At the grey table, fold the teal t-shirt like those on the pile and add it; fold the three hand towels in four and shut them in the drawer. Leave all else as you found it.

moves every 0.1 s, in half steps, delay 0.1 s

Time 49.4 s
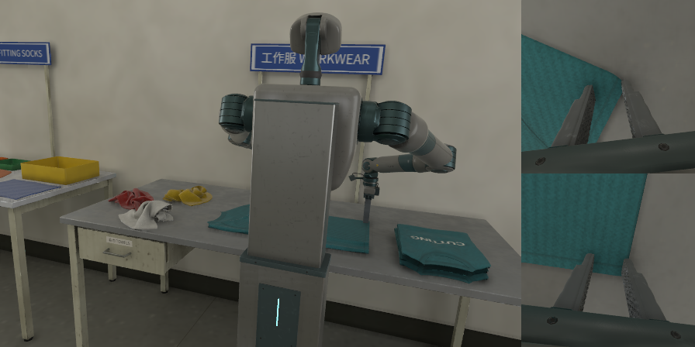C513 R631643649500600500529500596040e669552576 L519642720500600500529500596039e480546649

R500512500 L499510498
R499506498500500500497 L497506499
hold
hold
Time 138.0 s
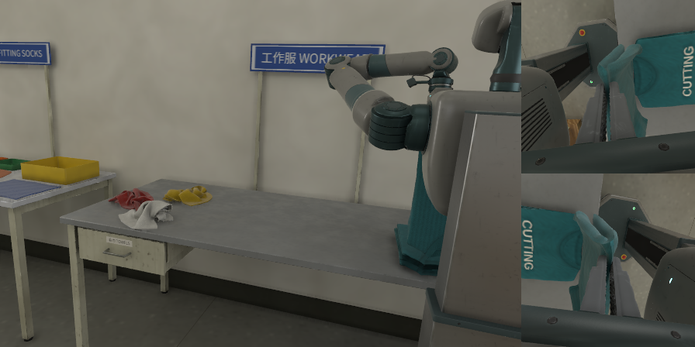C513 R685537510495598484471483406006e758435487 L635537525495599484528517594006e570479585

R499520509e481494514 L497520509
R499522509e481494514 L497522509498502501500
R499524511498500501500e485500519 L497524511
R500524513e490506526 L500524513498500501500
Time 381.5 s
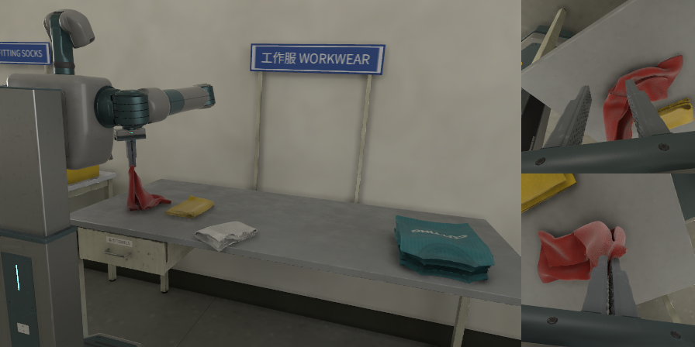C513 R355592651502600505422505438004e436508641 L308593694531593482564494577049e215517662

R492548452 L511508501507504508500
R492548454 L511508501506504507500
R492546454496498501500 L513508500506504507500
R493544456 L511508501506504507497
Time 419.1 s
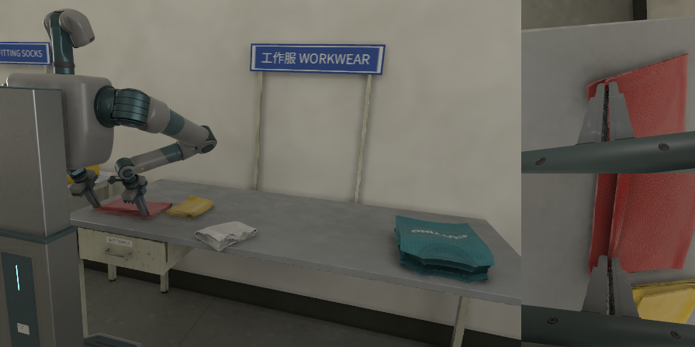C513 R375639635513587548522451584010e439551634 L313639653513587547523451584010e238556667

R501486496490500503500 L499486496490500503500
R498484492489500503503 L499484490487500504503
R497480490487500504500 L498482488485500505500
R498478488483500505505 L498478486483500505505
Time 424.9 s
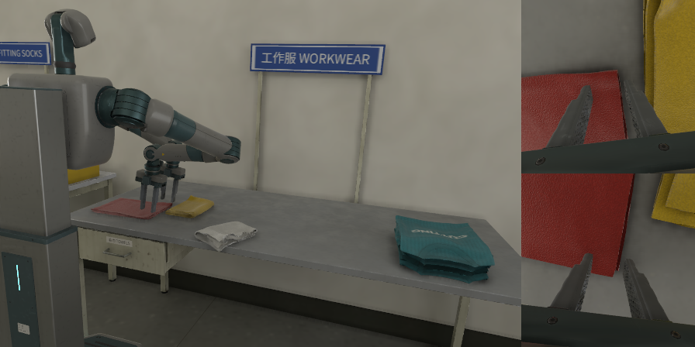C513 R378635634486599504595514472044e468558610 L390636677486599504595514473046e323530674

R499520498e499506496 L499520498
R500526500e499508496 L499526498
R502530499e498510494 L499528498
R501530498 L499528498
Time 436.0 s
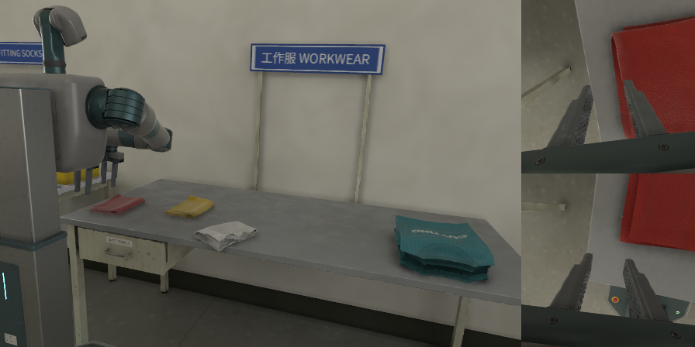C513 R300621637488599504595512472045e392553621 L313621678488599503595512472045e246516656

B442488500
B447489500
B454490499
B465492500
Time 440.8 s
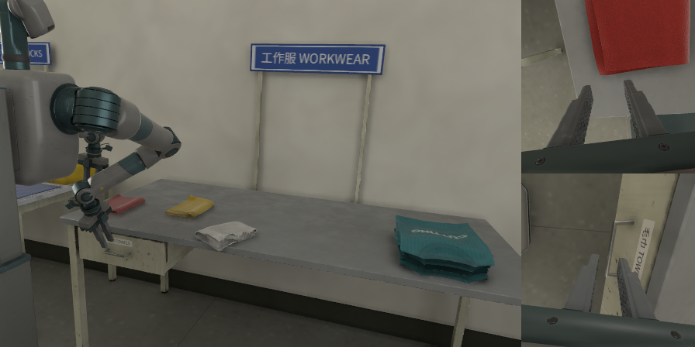C513 R351659590512592538527460588027e411554589 L311621645488599503595512472045e244516627

R507534515
R503528511
R502518508
hold
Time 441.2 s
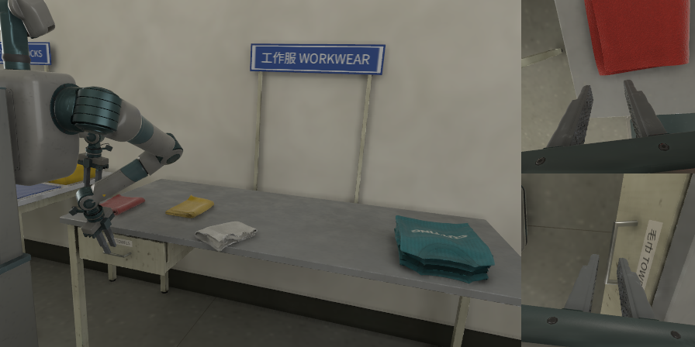C513 R352665592512592538527460588027e411556588 L311621645488599503595512472045e244516627

hold
hold
R503508503
R503520510
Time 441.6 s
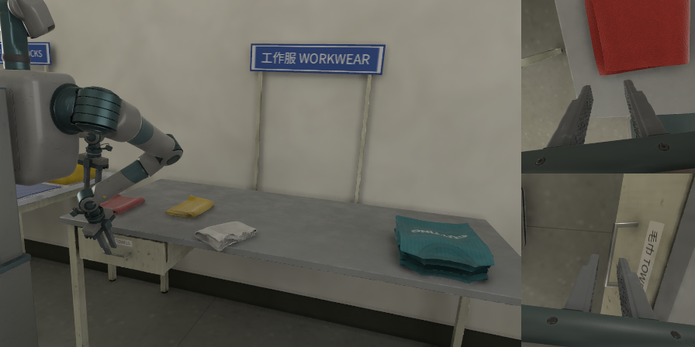C513 R353666593512592538527460588027e411557588 L311621645488599503595512472045e244516627

R505532517e510528486
R508538520e520540477
R508538519e518540478
R509532516
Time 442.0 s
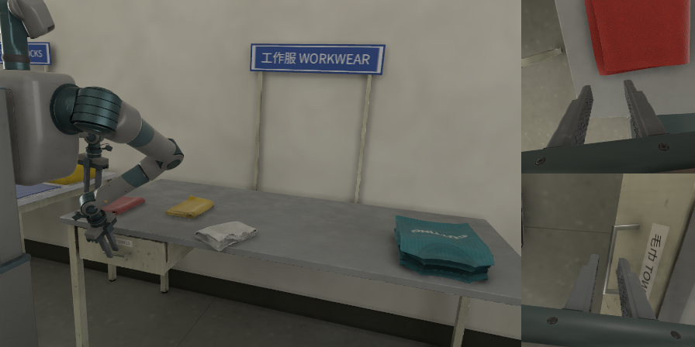C513 R353672596512592538527460588027e413561586 L311621645488599503595512472045e244516627

R505520509
hold
hold
R501500498502498499485
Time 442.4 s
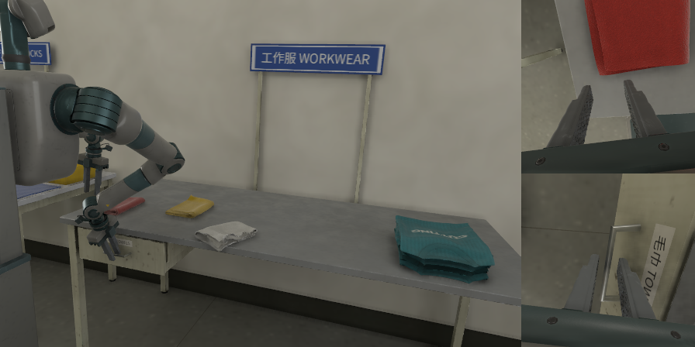C513 R354675598512592538527460588027e414564584 L311621645488599503595512472045e244516627

hold
hold
hold
R499498498500500500488
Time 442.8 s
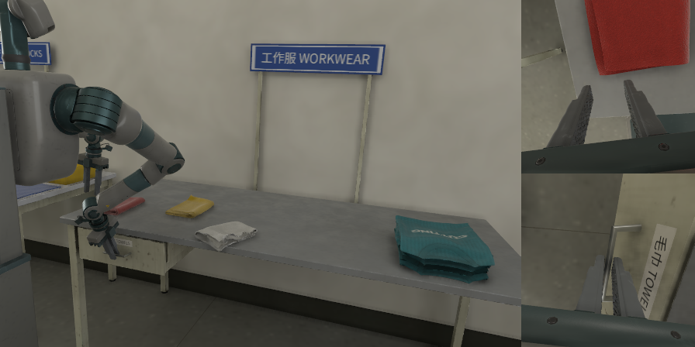C513 R354675598512591539526459587012e414565584 L311621645488599503595512472045e244516627

hold
R500498500500500500500
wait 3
R498498492
R495498483
R491498471
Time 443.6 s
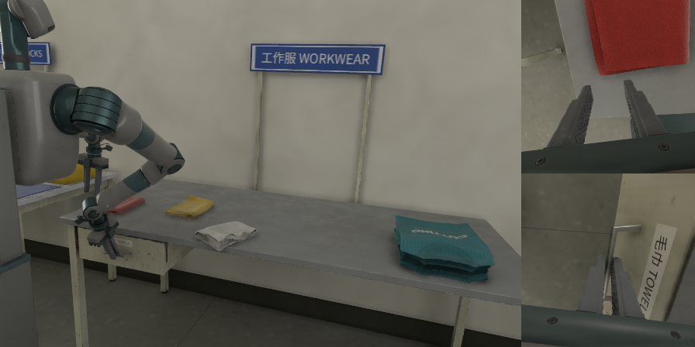C513 R354675598512591539527459587010e414565583 L311621645488599503595512472045e244516627

R488498460
R485498452
R484498446
R482498441
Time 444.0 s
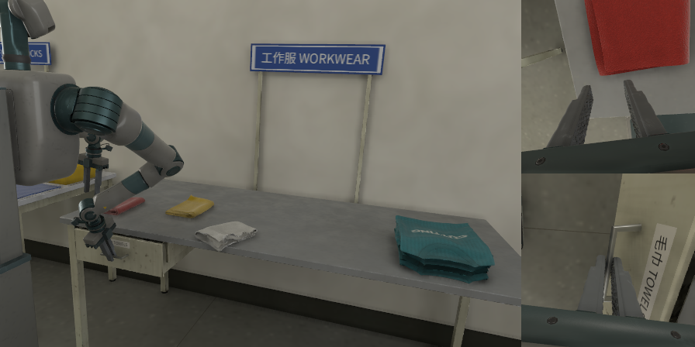C513 R352675592512591539527459587010e413568582 L311621645488599503595512472045e244516627

R481498437e481518493
R480498435e479520492
R482498432e479522492
R481498431e480526489
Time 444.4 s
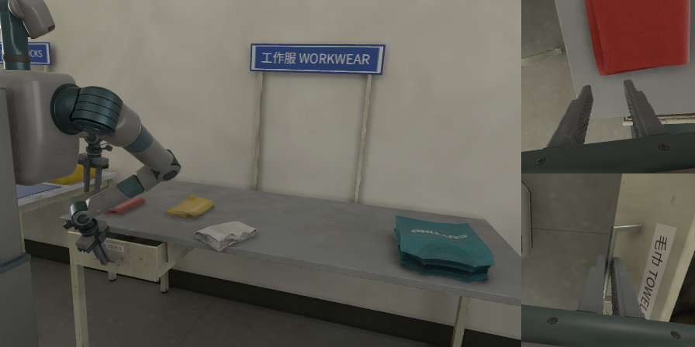C513 R349675582512591540527458587010e409572580 L311621645488599503595512472045e244516627

R481498431e479526487
R481498431e479526486
R482498432e479526486
R483498436e479526486
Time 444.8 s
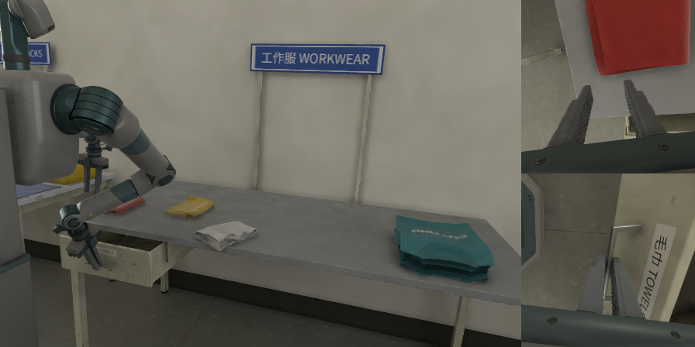C513 R346675571512591540527458587010e405578578 L311621645488599503595512472045e244516627

R484498440e481524487
R486498446
R487498452
R489498457
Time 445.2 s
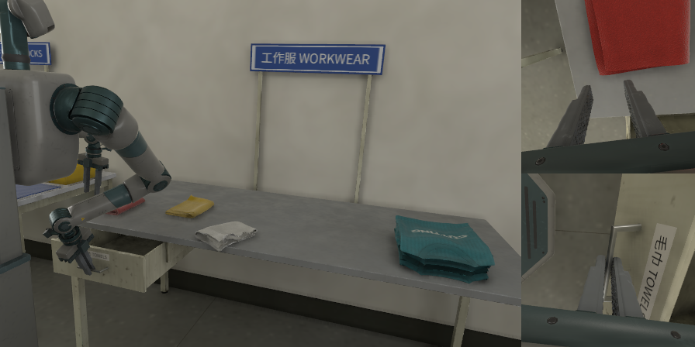C513 R343675562512591540527458587010e402582575 L311621645488599503595512472045e244516627

R493498464
R497498476
hold
hold
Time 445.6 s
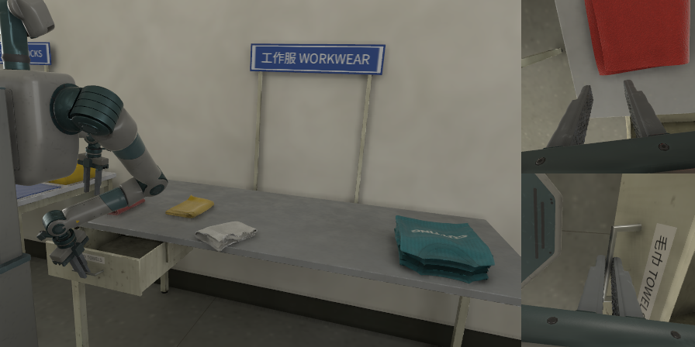C513 R342675558512591540527459587010e400584573 L311621645488599503595512472045e244516627

hold
R500498485
R496498474
R492498459
R489498449
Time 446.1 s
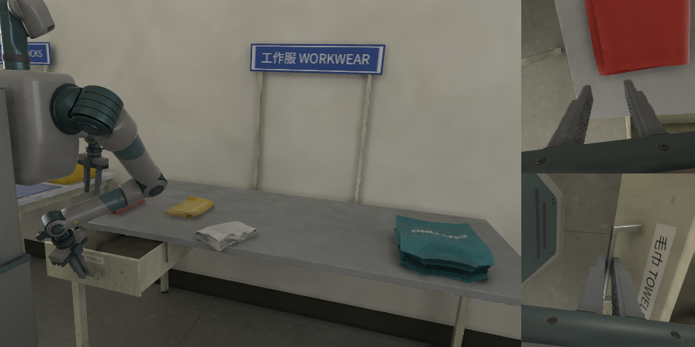C513 R341675556512591540527459587010e399586572 L311621645488599503595512472045e244516627

R486498441
R485498438
R485498438
R486498440e473522481
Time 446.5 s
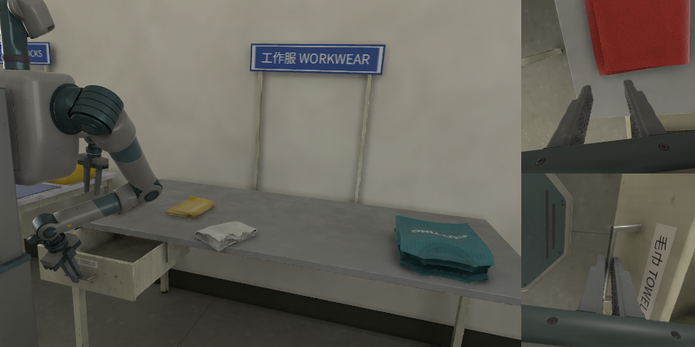C513 R339675548512591540527458587010e396590569 L311621645488599503595512472045e244516627

R488498447
R491498457
R496498472
hold
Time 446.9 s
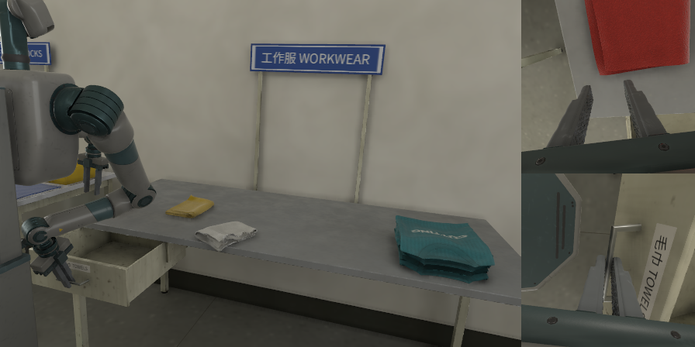C513 R336675540512591540527458587010e391594565 L311621645488599503595512472045e244516627

hold
hold
R502498487
R500498479
R498498471
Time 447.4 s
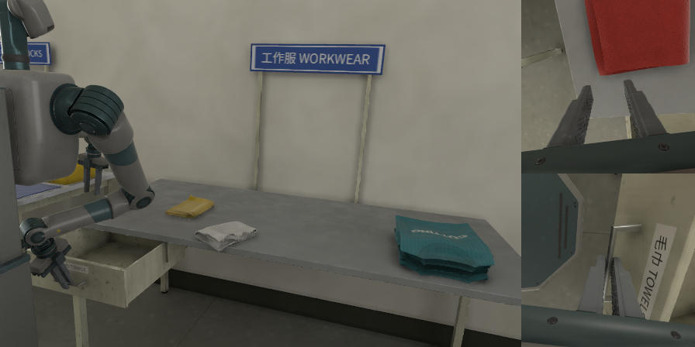C513 R335675538512591540527459587010e390595564 L311621645488599503595512472045e244516627

R498498471
R499498477
hold
hold
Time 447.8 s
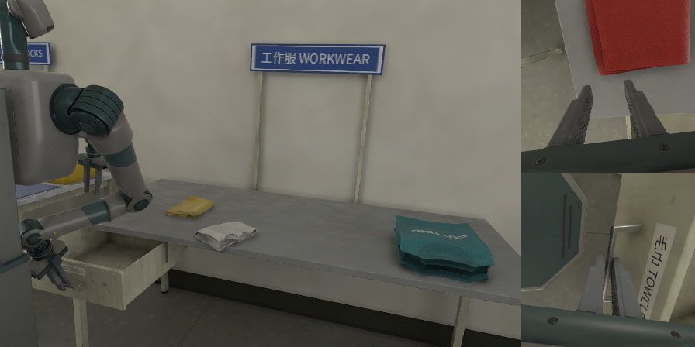C513 R334675535512591540527459587010e388597562 L311621645488599503595512472045e244516627

hold
R502498487
R500498479
R498498473
R498498473
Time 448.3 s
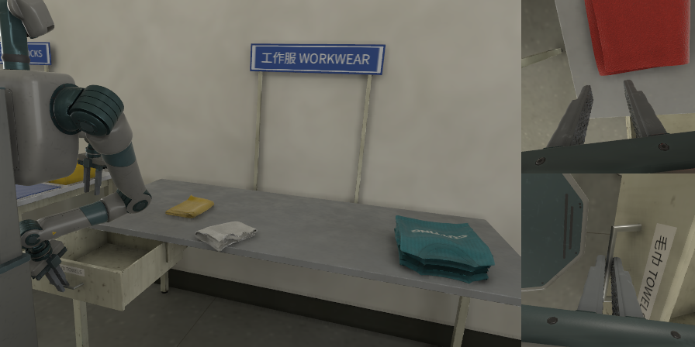C513 R334675533512591540527459587010e387598561 L311621645488599503595512472045e244516627

R500498479
hold
hold
hold
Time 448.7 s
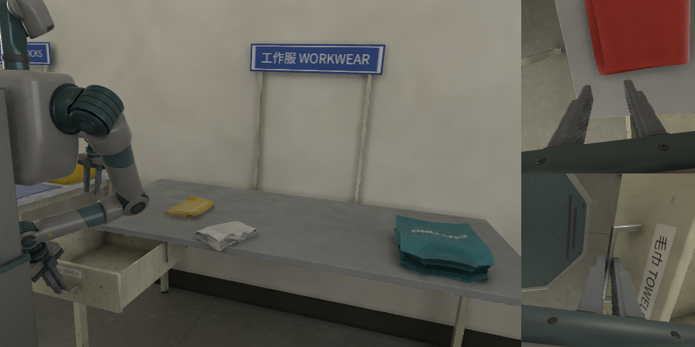C513 R333675531512591540527459587010e386599560 L311621645488599503595512472045e244516627

R505498494498498501516
hold
hold
hold
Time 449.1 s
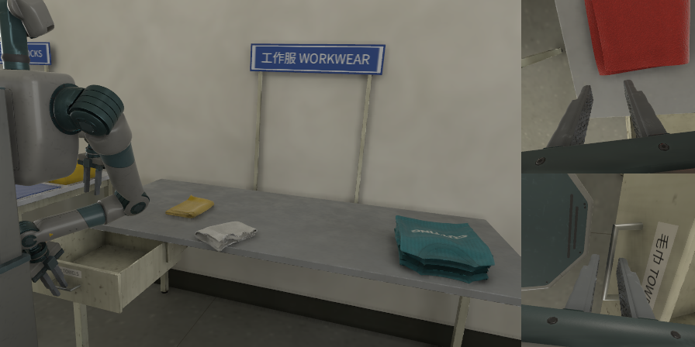C513 R334675530511591539526459588026e387598560 L311621645488599503595512472045e244516627

R500498500
R499492496496500501500
R500484492490500503500
R498476488487500504500
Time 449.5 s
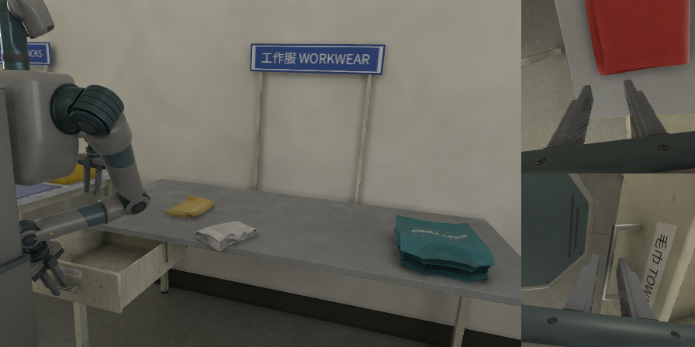C513 R333674530511592538526461588026e387598560 L311621645488599503595512472045e244516627

R498470486483500505503 L502496499
R496464487479500506500 L502498501
R497460489477500507500 L504498501500502500500
R500452492473500508500 L505498503
